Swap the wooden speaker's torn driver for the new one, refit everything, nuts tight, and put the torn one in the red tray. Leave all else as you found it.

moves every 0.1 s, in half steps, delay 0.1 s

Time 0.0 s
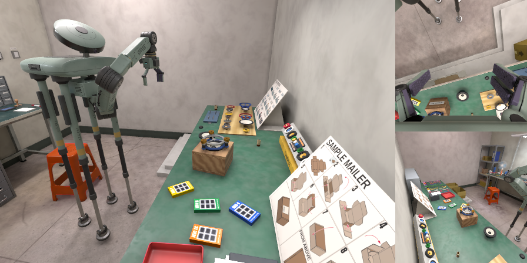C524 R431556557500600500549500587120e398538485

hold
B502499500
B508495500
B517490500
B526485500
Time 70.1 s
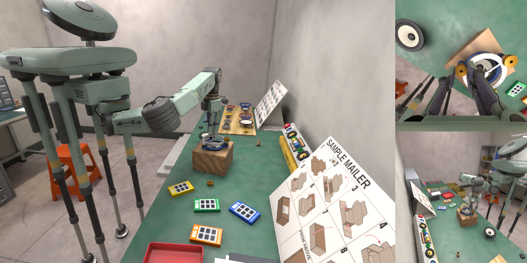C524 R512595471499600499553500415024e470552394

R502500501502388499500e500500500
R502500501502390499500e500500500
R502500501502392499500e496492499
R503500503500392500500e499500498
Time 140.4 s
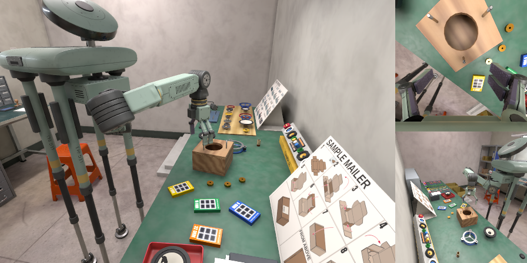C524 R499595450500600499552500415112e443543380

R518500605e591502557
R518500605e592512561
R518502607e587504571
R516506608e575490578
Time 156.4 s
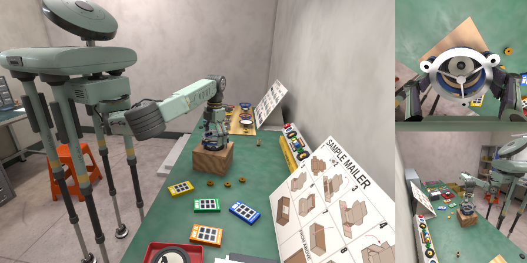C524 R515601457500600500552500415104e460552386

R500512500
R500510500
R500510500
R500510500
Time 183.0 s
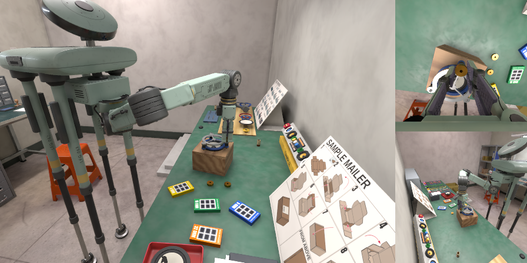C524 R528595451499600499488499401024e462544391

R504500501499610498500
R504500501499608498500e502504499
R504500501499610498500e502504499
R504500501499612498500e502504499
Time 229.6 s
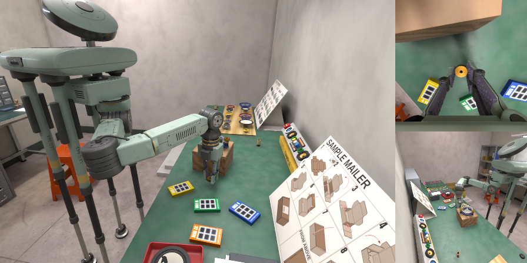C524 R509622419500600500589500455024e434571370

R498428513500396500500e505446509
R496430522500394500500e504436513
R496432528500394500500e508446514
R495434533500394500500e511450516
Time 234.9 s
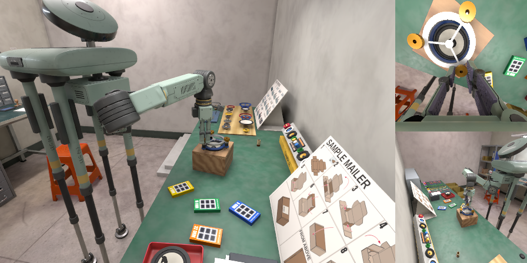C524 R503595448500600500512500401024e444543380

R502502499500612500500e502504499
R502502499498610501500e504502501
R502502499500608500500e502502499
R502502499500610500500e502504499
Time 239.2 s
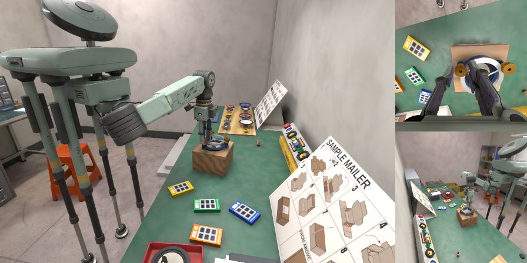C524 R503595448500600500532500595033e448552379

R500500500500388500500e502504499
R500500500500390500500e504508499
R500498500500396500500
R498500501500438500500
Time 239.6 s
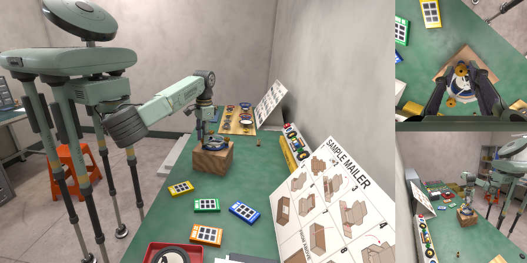C524 R503595448500600500452500588033e449553379

R500500500500476500500
R500500500
hold
R500500500500502500487
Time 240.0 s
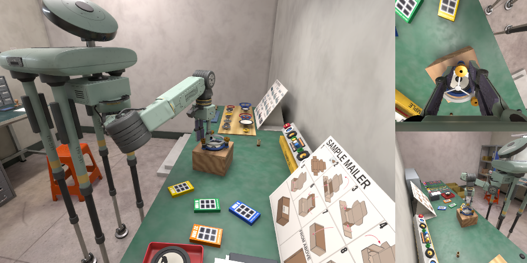C524 R503595448500600500429500571033e450557378

R500500500500514500500
R500500500500532500500
R500500500500564500500
R500500500500592500500e478454504
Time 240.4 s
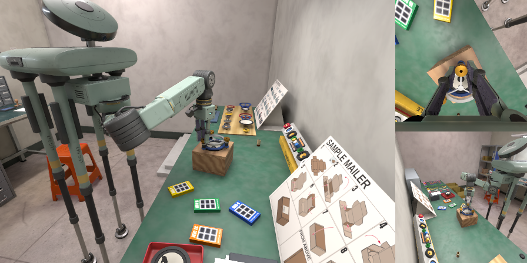C524 R503595448500600500443500582025e449555379

R500500500500606500500
R500500500500610500494
R501500502500608500500e486468508
R499500502500608500500e493482506
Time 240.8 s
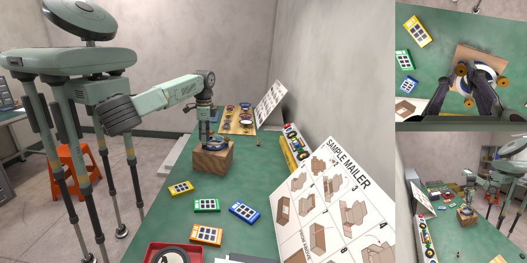C524 R503595448500600500517500599024e445546380

R499500502500610500500e500500500
R499500502500610500500e502500501
R501500502500610500500e504504501
R501500504500608500500e504506499
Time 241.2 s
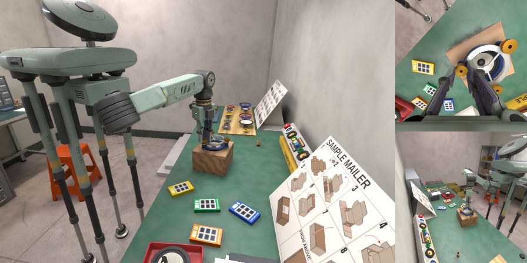C524 R503595448500600500583500555024e444544380

R501500504500610500500e502500501
R501500504500612500500e504504499
R501500504500612500500e498494501
R501500504502608499500e500500500
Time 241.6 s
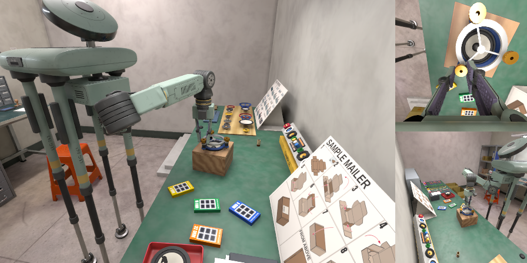C524 R503595448500600499597500477024e444544380

R501500504502610499500e501498502
R503500503500610500500e502502499
R503500503499610498500e504506499
R503500503499610498500e502502499
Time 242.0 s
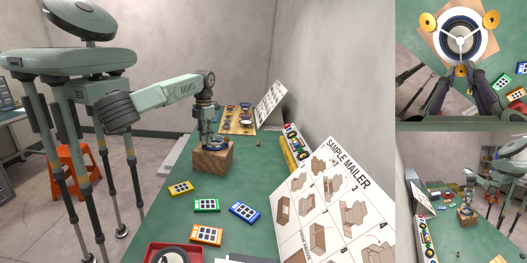C524 R503595448499600500550500414024e444543380

R502500501501612498500e501506498
R502500501501610498500e500502500
R502500501500608500500e502502499
R502500501500610500500e504506499
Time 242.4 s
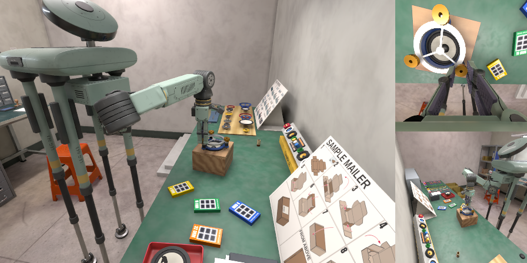C524 R503595448500600500471500404024e444544380

R502500501500608500500e500500500
R502500501499610498500e502504499
R502500501499608498500e498496501
R502500499500610500500e500498500
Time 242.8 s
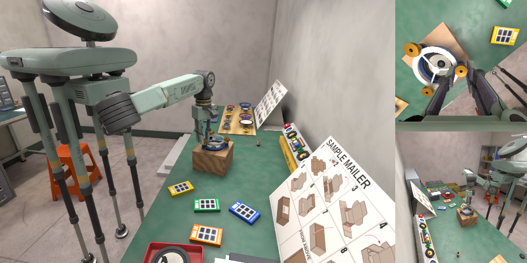C524 R503595448500600500410500456024e444544380

R502500499500610500500e495488504
R502500499500602500500
R500500500500564500500
R500500500500524500500
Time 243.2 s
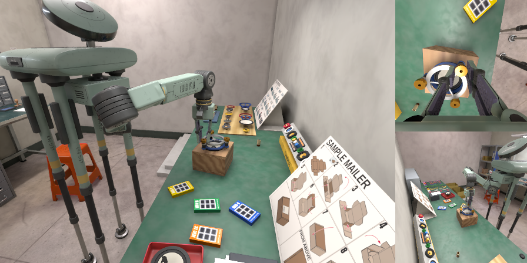C524 R503595448500600500404500529024e443540381

hold
hold
R500500500500486500510
R500500500500466500509
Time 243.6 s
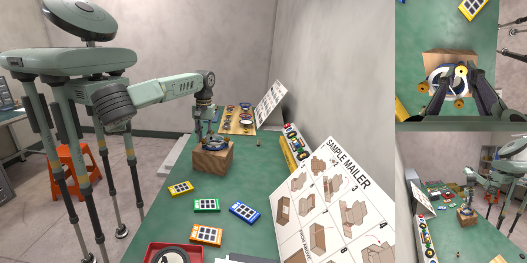C524 R503595448500600500405500532024e442539382

R500500500500434500500
R500500500500408500500e523550487
R500502500500392500500
R500502500500392500500
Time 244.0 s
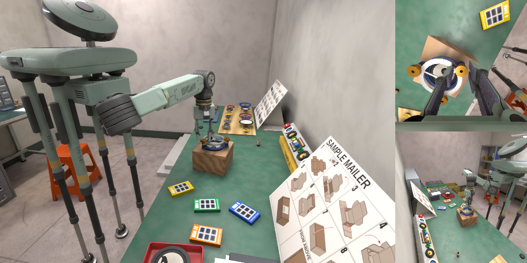C524 R503595448500600500402500478033e445545380

R500500500500392500500e513528496
R501500502500390500500e508514500
R500500500500390500500e502502501
R500500500500388500500e502504499
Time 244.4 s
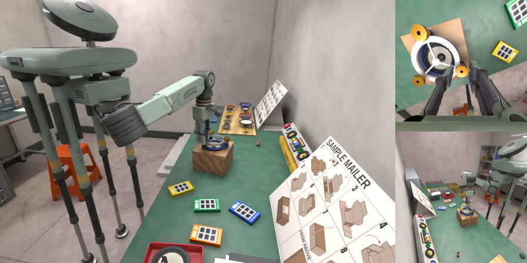C524 R503595448500600500448500414033e448552379

R500500500500390500500e496490501
R500500500500390500500
R500500500500390500500e500500500
R500500500500388500500e502504499
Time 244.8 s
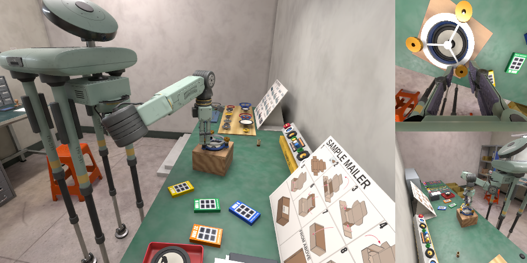C524 R503595448500600500527500404033e448553379

R500500500500392500500e498496501
R500500500500392500500e500500500
R499500498500392500500e498496501
R500500500500390500500e502504499
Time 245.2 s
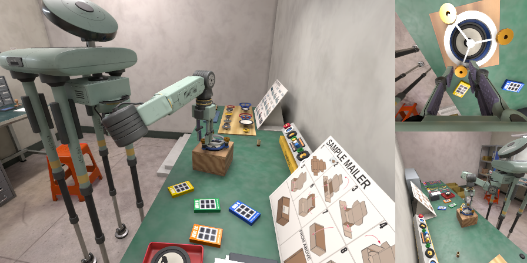C524 R503595448500600500589500454033e448552379

R500500500500392500500e500500500
R500500500500390500500e496492501
R500500500500392500500e498496501
R500500500500390500500e500502500
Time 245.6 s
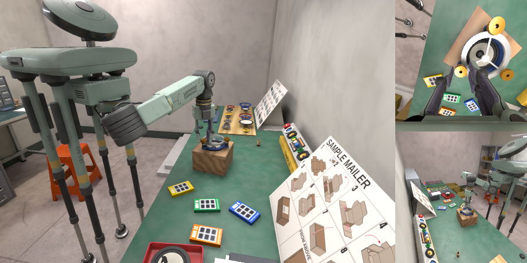C524 R503595448500600500595500532033e448552379

R500500500500388500500e504506501
R500500500500392500500e502504499
R500500500500390500500e502504499
R500500500500390500500e496492501
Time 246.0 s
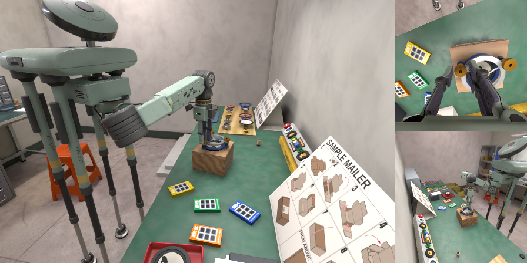C524 R503595448500600500542500591033e448553379

R500500500500388500500e502502501
R500500500500390500500e510520499
R500500500500388500500e506510500
R500500500500398500500
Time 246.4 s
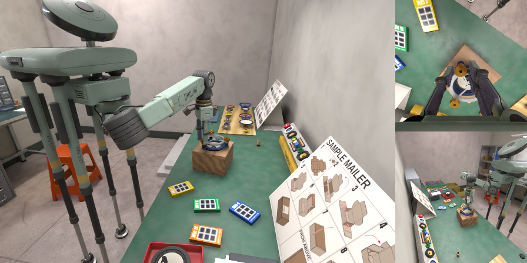C524 R503595448500600500462500592033e449554378

R500500500500436500500
R502500499500476500500
R500500500
hold
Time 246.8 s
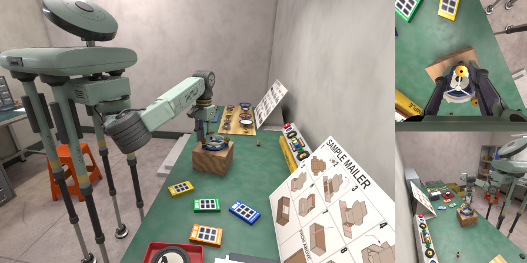C524 R503595448500600500429500571033e450557378

R500500500500504500487
R500500500500514500500
R500500500500532500500e492482502
R500500500500564500500
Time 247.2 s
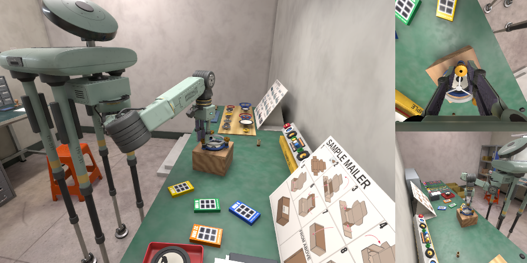C524 R503595448500600500435500576025e450557378

R500500500500592500500
R500500500500608500500e477448509
R498500501500610500494
R499500502500610500500e486466508
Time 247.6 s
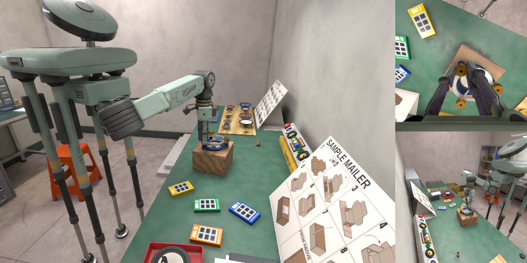C524 R503595448500600500497500600024e446548379

R499500502500610500500e493482506
R499500502500610500500e502500501
R499500502500610500500e502500499
R501500502500610500500e502502499
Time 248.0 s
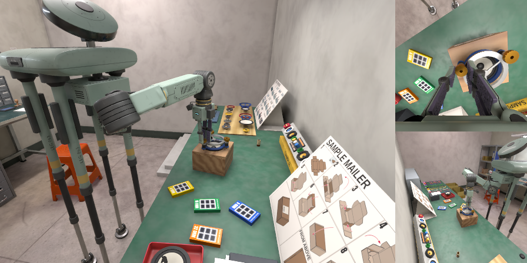C524 R503595448500600500571500570024e444544380

R501500504502608499500e504506499
R501500504502610499500e502502499
R501500504502608499500e504506499
R501500504502610499500e502504499
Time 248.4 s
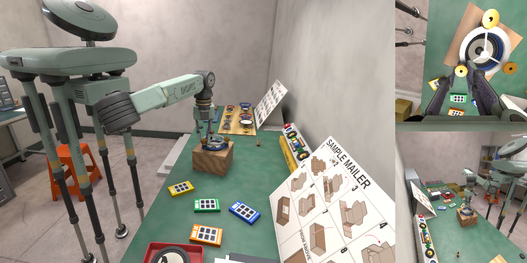C524 R503595448500600500600500497024e444543380

R501500504502610499500e502504499
R503500503500610500500e499494502
R503500503500610500500e501498502
R503500503501608498500e502506499
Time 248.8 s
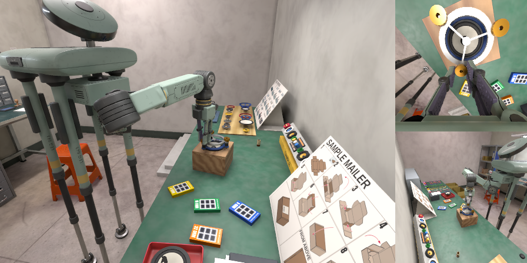C524 R503595448499600499567500425024e444543380

R503500503501612498500e500500500
R503500503499608498500e504504499
R502500501499608498500e502502499
R502500501500608500500e502504499
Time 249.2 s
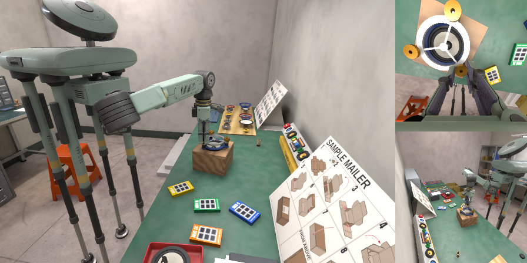C524 R503595448500600500492500400024e444544380

R502500501500612500500e504506499
R502500501499610498500e500500500
R502500501499608498500e502504499
R502500499500610500500e498496501
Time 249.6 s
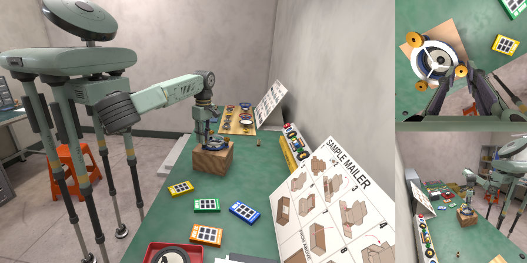C524 R503595448500600500422500438024e444544380

R502500499500612500500e500500500
R502500499500610500500e495488504
R502500499500600500500
R500500500500566500500
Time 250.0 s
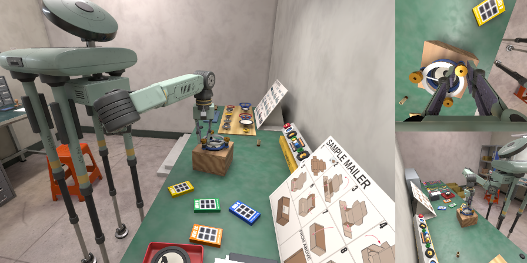C524 R503595448500600500401500514024e444543381

hold
R500500500
R500500500500500500500
R500500500500498500510
R500500500500486500509
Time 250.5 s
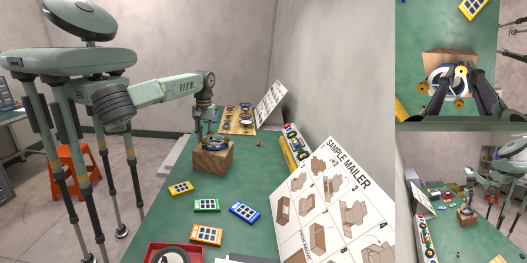C524 R503595448500600500406500533024e442539382

R500500500500468500500
R500500500500436500500e518538489
R500500500500408500500
R500502500500392500500
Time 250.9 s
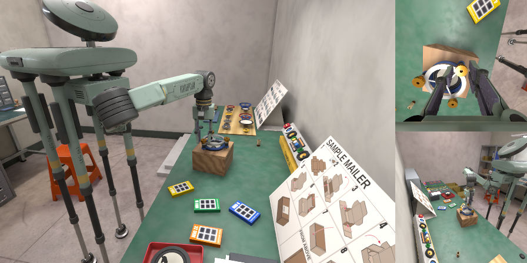C524 R503595448500600500400500508033e443543381

R500500500500390500500
R500500500500392500500e513528496
R500500500500392500500e508516498
R500500500499392498500e502504499
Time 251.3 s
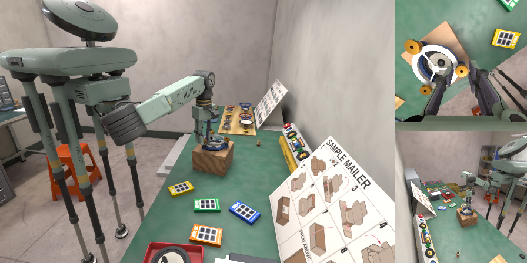C524 R503595448500600500425500433033e448552379

R501500502500390500500e502502499
R500500500500390500500e496492501
R500500500500392500500e500502500
R500500500500390500500e498496501
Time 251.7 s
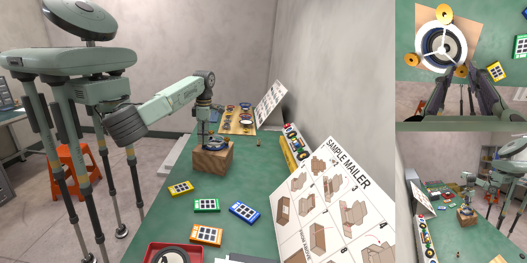C524 R503595448500600500496500400033e448552379

R500500500500390500500
R500500500500392500500e500500500
R500502500500388500500e498496501
R500500500500390500500e496492501
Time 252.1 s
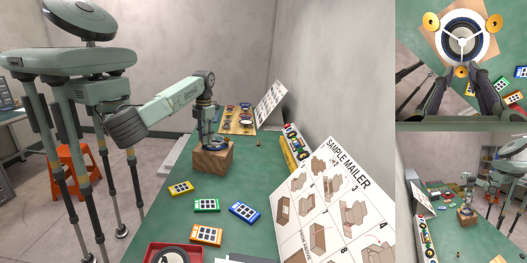C524 R503595448500600500570500429033e448553379

R500500500500390500500e502504499
R500500500500390500500e500500500
R500500500500388500500e502504499
R500500500500390500500e500502500
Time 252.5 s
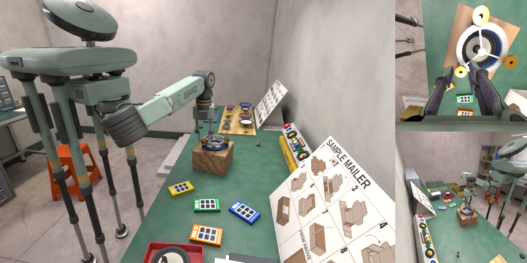C524 R503595448500600500600500503033e448552379

R500500500500392500500e496494499
R500500500500390500500e500498500
R500500500500390500500e500500500
R500500500500392500500e502504499
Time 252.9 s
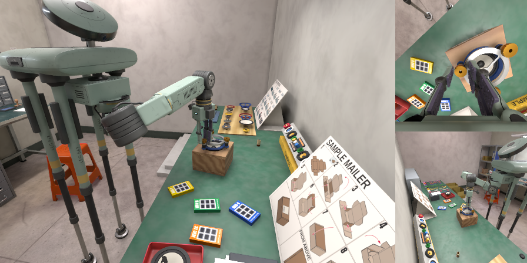C524 R503595448500600500566500575033e448552379

R500500500500388500500e496492501
R500500500500390500500e502504499
R500500500500390500500e508516500
R500500500500390500500e506510500
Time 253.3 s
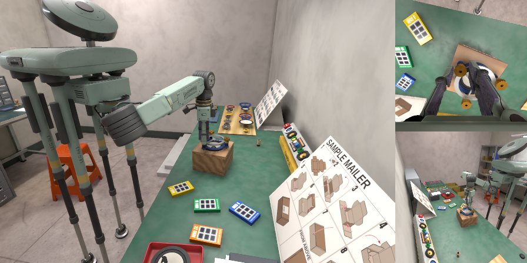C524 R503595448500600500492500600033e448553379

R500500500500398500500
R498500501500436500500
R500500500
hold
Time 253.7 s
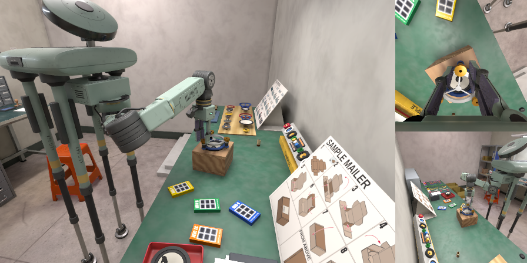C524 R503595448500600501431499572033e450557378

hold
R500500500500514500487e494486502
R500500500500532500500
R500500500500564500500
